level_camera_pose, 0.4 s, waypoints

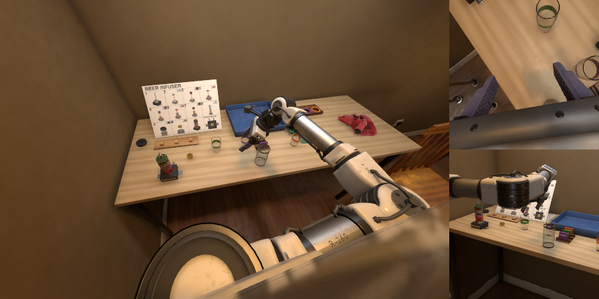R 85 480 467, -51 85 11, 22 0 98, 84. Camera 661, 0 75 66, 100 0 0
R521620367449585511522500598084

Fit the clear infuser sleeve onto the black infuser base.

R547625371449585511522500598084
